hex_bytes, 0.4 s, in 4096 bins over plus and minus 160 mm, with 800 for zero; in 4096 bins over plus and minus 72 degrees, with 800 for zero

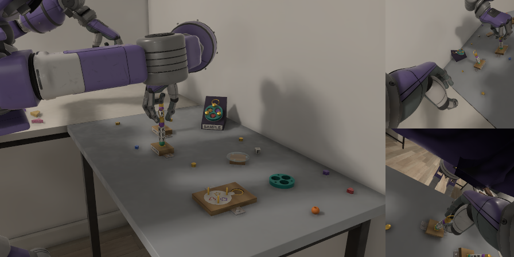R -82 314 969, -1 100 0, -96 -1 -27, 16, tips 15 31 124, 24 62 126, 6 63 126, -10 40 66. L -279 214 1260, 0 100 0, -100 0 -9, 36, tips 15 -21 125, 24 -72 125, 6 -72 125, -10 -40 66. Base. Camera 1214, 0 34 94, 100 0 0

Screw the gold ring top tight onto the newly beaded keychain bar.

8008008008007FF7F0D8E7FF8178038007E98008007E68008008008008008008008008008009E7800800800800800800800800800800800800800800800
